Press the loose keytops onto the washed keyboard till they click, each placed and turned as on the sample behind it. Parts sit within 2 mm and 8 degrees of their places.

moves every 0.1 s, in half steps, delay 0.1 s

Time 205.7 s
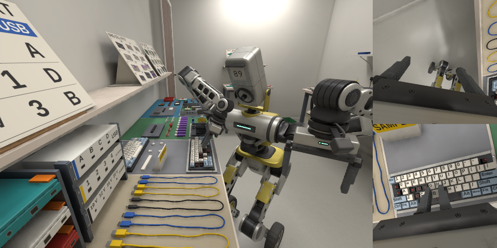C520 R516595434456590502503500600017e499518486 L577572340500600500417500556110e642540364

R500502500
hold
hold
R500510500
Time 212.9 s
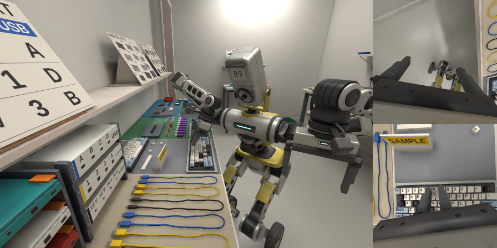C520 R505592433456589496489500599017e488525496 L577572340500600500417500556110e642540364

R557514478499522498500
R531514487499512498500
R509514495
hold
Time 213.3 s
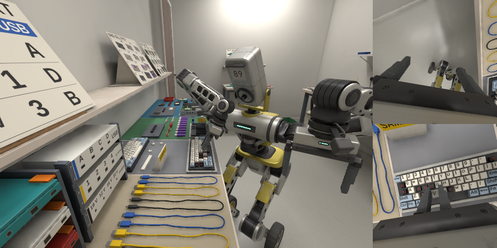C520 R516595429456590502503500600017e497521482 L577572340500600500417500556110e642540364

R500502500
hold
hold
R498508501500502500500
R498516501
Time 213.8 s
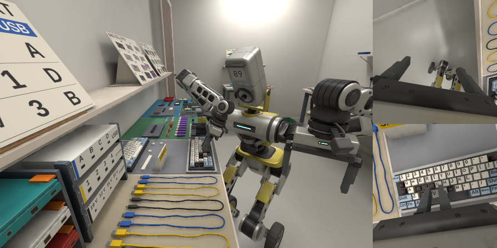C520 R516596429456590502503500600017e497522481 L577572340500600500417500556110e642540364

R498516501
R500512500
hold
R500502500500500500505
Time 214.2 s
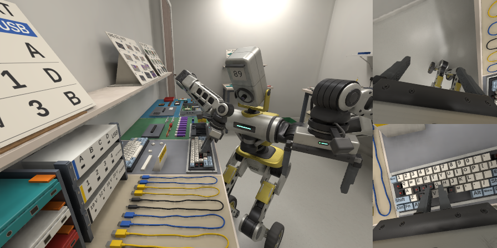C520 R515599430456590502504500600017e497522480 L577572340500600500417500556110e642540364

hold
hold
hold
R500498500
R500490500
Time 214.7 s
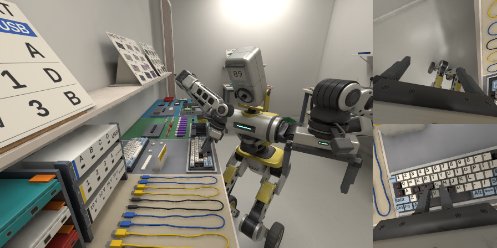C520 R516599430456590502504500600022e497522480 L577572340500600500417500556110e642540364

R500484500
R502488499
hold
hold
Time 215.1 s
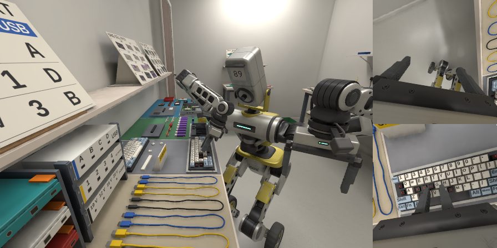C520 R516596430456590502504500600022e497522481 L577572340500600500417500556110e642540364

R500500500500500500478
hold
hold
hold
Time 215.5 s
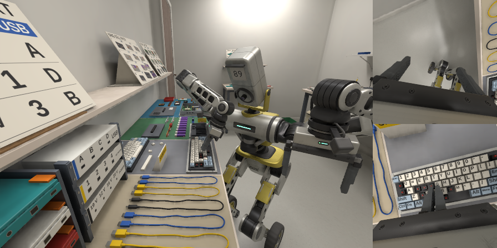C520 R516596429456590502504500600000e497522481 L577572340500600500417500556110e642540364

R500502500
R500510500
R498520501
R498524501
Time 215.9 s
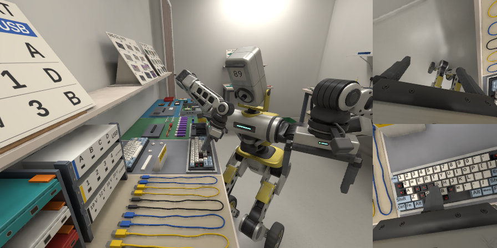C520 R516598429456590502504500600000e497522480 L577572340500600500417500556110e642540364

R498520501
R500520503
hold
hold
hold
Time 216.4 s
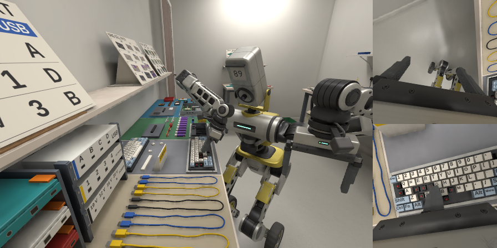C520 R516599429455589501504501600000e497522479 L577572341500600500417500556110e642540364

R498500501
R498484501502500496526
R494470505500494500500
R486470509500488500500
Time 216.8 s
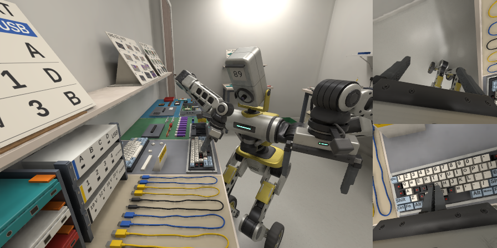C520 R515597430457590502504500600019e496522480 L577572340500600500417500556110e642540364

R467480520500482500500
R446488532500474500500
R428496545500468500500
R414504553500464500500e444554620
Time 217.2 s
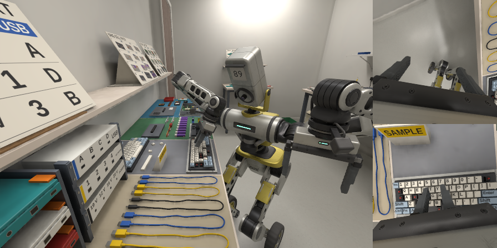C520 R506593435457590494487500599026e490524492 L577572340500600500417500556110e642540364

R402510561500462500500e449574636
R396512563500460500500
R395516564501460502500
R398520564501462502500
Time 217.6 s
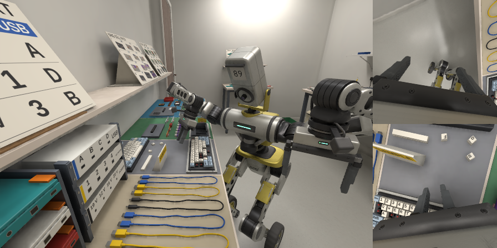C520 R484595448461590481458501591026e479541521 L577572340500600500417500556110e642540364

R404518559501466502500
R413516555501470502500
R428514545501474502500
R444512533500480500500
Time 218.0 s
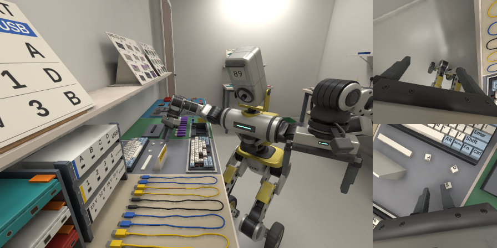C520 R465599461467590473437500578026e480566544 L577572340500600500417500556110e642540364

R470510517500490500500
R491508505
hold
hold
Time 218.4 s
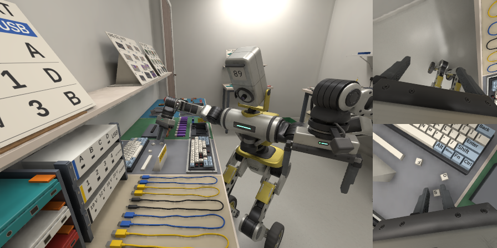C520 R459601464469590470432500573026e483573549 L577572340500600500417500556110e642540364

hold
R500512500500502500500
R501522502500504500500
R500520503
R500514500
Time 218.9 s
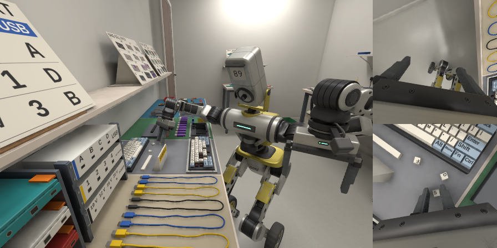C520 R459603464468590471433500574026e483574549 L577572340500600500417500556110e642540364

R500508500
R500502500500500500489
R500500500
hold
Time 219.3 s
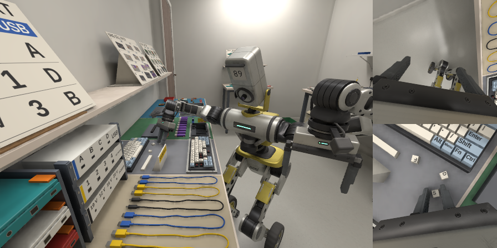C520 R459605465468590471433500574017e483575550 L577572340500600500417500556110e642540364

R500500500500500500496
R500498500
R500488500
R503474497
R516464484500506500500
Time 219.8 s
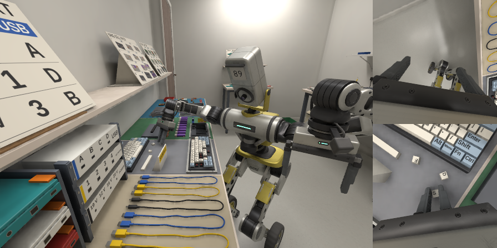C520 R459603465468590471433500574017e483575550 L577572340500600500417500556110e642540364

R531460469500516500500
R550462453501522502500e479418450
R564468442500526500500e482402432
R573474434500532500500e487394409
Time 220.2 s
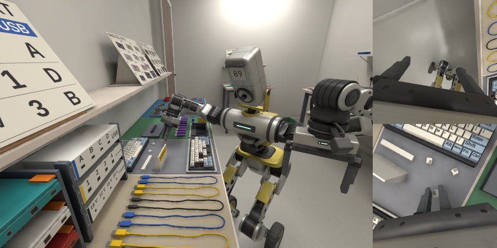C520 R469594455463590477445499584015e479557538 L577572340500600500417500556110e642540364

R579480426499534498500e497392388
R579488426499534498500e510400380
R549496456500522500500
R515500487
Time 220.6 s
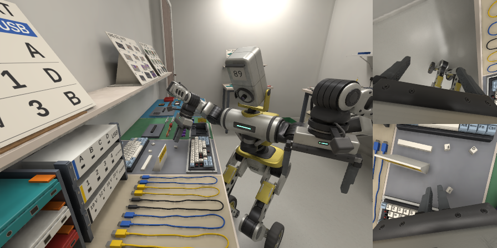C520 R484591442459590485465499594013e479540519 L577572340500600500417500556110e642540364

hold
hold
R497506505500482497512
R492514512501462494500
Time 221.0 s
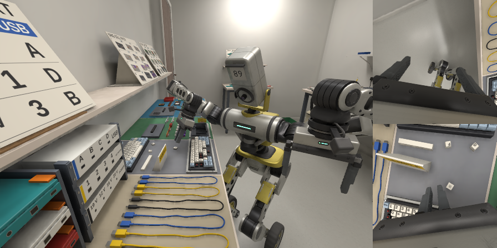C520 R484592442460590484461499592024e479539517 L577572340500600500417500556110e642540364

R490520519502448493500
R488524520505440493500
R488524520508438494500
R489524522508438494500
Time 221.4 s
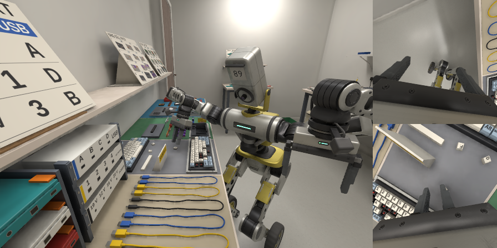C520 R482596445473593474430500572025e477549527 L577572340500600500417500556110e642540364

R491520520506444495500
R493516516506456498500e505526527
R496512508504474499500
R498508501
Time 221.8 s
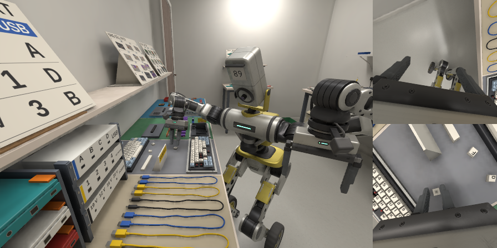C520 R480600449487595470409500541025e477559536 L577572340500600500417500556110e642540364

R500506500
hold
hold
hold
R499500498509500495500
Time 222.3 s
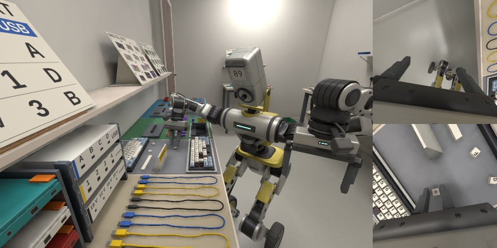C520 R480601449487595470408500539025e477559536 L577572340500600500417500556110e642540364

R499502496521500491500
R500504497529500488500
R501504502535500486500
R506504511540500482500
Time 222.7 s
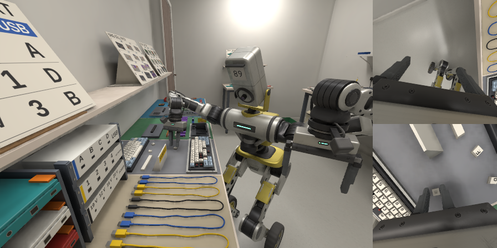C520 R480602449493598484408500539025e475554529 L577572340500600500417500556110e642540364

R508502519541500481500e495470444
R507500515540498482500e497472440
R503498503537498485500
R500498497531500487500
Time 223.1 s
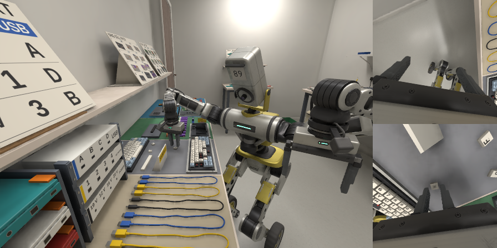C520 R482602452507599514408500539025e474548516 L577572341500600500417500556110e642540364

R499500496524500491500
R499510498515500496500
R500520500
R500520500
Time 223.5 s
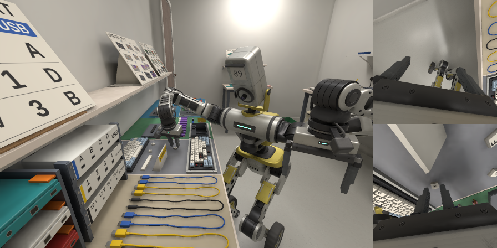C520 R481603451514594532408500539025e473546505 L577572340500600500417500556110e642540364

R500514500
R500508500
R498504501500500500494
hold
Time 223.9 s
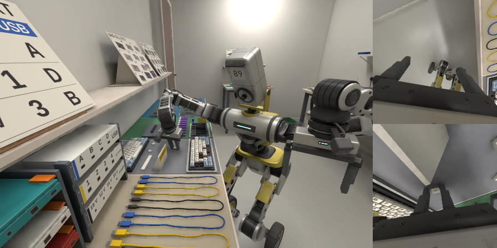C520 R482606451514594533408500539025e472548505 L577572340500600500417500556110e642540364

R500500500500500500495
hold
hold
R499494498
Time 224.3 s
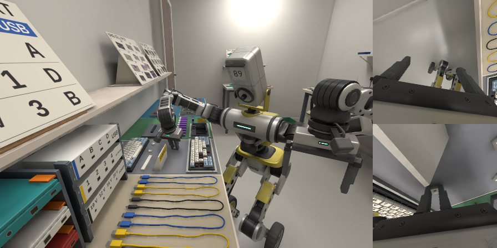C520 R481606451514593533408500539017e472548505 L577572340500600500417500556110e642540363

R500488500500500500495
R500480500
R500476500
R500484500
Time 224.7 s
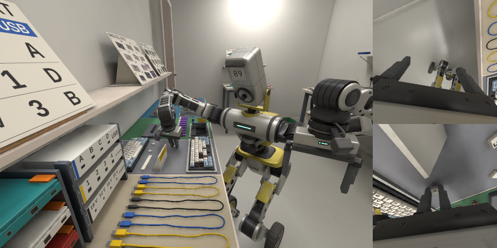C520 R481603451514594533408500539017e473547505 L577572340500600500417500556110e642540363

hold
hold
R500496503491494502500
R498492504482484507500
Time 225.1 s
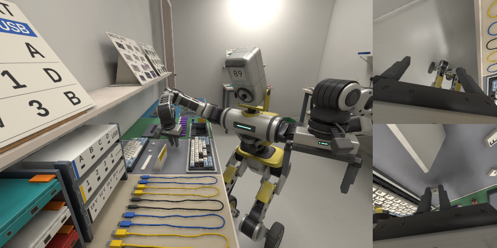C520 R481601451512594531407500537017e473546507 L577572340500600500417500556110e642540364

R498494504474478509500
R498498504468472508500
R496500495461466506500e504520564
R494502487455462506500
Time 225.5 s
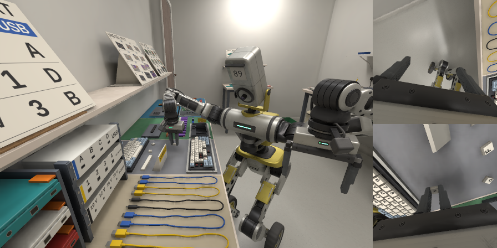C520 R481601452503599512402500520017e473548515 L577572340500600500417500556110e642540363

R497502487451460504500
R499498493448458499500
R501496502446456495500
R502496509447454489500
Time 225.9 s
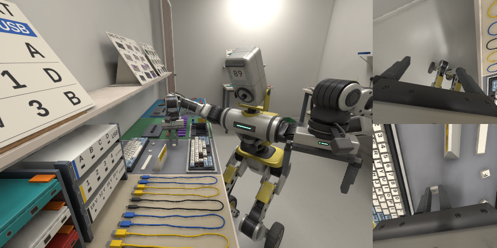C520 R480600450503597475401500488017e475558532 L577572340500600500417500556110e642540363

R502496512449454485500
R499496511451454481500
R498496510455456480500
R499500508459460479500
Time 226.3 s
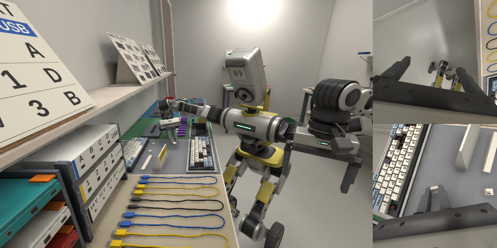C520 R480599452529579445411501455017e482574548 L577572340500600500417500556110e642540363

R499502508465464477500
R498506507471468477500
R498506504477474482500
R500506503484480487500
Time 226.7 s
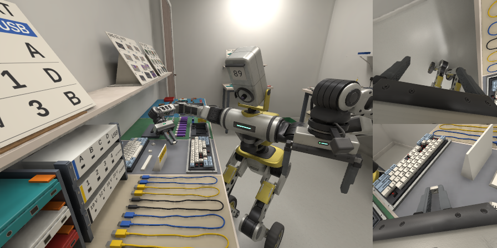C520 R480600454555556439426501433017e484577551 L577572340500600500417500556110e642540363

R501514502492490494500
R501522502
R501518502
R500514500
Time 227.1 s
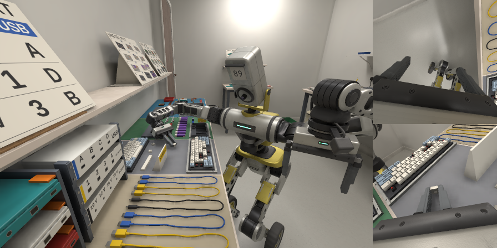C520 R480603454562550439430500429017e483577550 L577572340500600500417500556110e642540363

R500508500500498500500
R500502500500498500510
hold
hold
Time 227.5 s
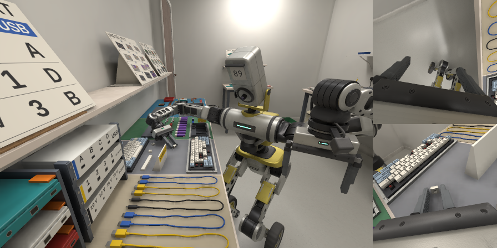C520 R480605454562550440431500428027e483577549 L577572340500600500417500556110e642540363

hold
R500498500
R500488500
R500476500
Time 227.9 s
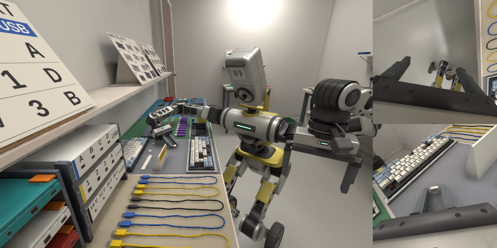C520 R480604454562551440431500428027e483577549 L577572340500600500417500556110e642540363

R500472500
R500476500
R500486500
hold
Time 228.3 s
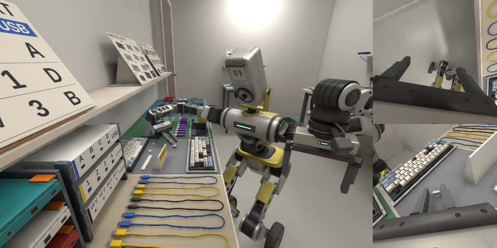C520 R480599454562551440431500428027e483577549 L577572340500600500417500556110e642540363

hold
hold
R502500499505500506500
R503502497513500513500
R503502495518500519500
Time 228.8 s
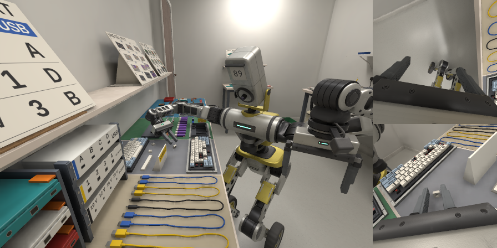C520 R480599454561553441431500428027e482576549 L577572340500600500417500556110e642540363

R503504495523502525500
R506504495527500529500
R506504495531500531500e485464473
R505504493534500534500e482456466
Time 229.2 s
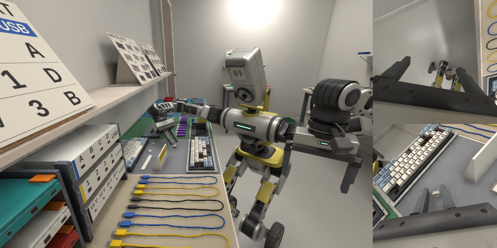C520 R481599453550572452431500428027e480573546 L577572340500600500417500556110e642540363

R506504495536500537500e481454459
R506508495538500539500e481450449
R505508496538500539500e484444443
R502506499536500537500e489442439
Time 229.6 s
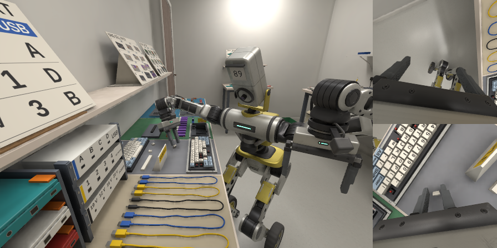C520 R482601452526593475430500428027e476563536 L577572340500600500417500556110e642540364

R497506505536500537500
R489504512535500536500
R486500514533500533500
R491498508530500530500
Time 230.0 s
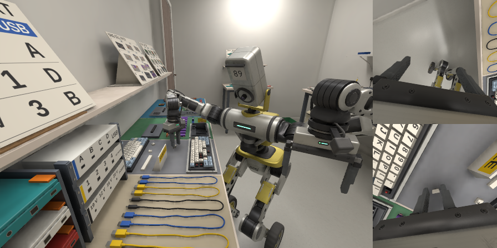C520 R482602453498600502430500428027e474551523 L577572340500600500417500556110e642540364

R500498500525500526500
R503500497519500520500e509466451
R502502499514500514500
R502510499508500506500
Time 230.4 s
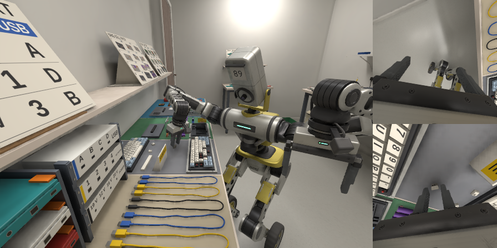C520 R481602454478595521430500428027e475543512 L577572340500600500417500556110e642540364

R500520500
R500520500500500500500
R500514500
R500508500
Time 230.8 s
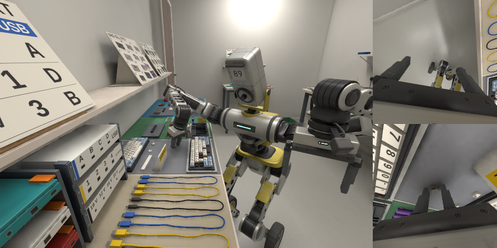C520 R481605453475594524430500428027e475543509 L577572340500600500417500556110e642540364

R500504500500500500492
hold
hold
hold
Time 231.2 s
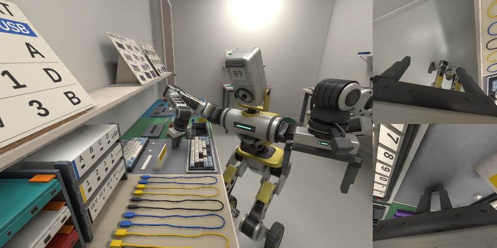C520 R481606453475594525430500428019e475543508 L577572340500600500417500556110e642540364

R500498500500500500495
hold
hold
R500496500
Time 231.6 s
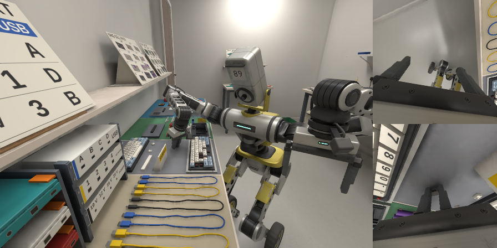C520 R481606453475594525430500428017e475543508 L577572340500600500417500556110e642540364

R500490500500500500495
R500480500
R500476500
R500484500
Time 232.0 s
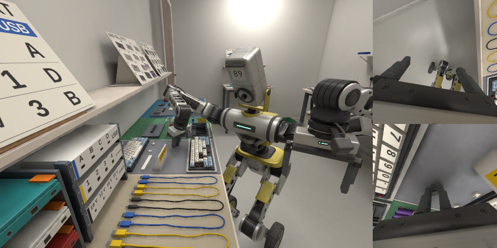C520 R481603453475594525430500428017e475543509 L577572340500600500417500556110e642540364

hold
hold
hold
R500498500493500495500
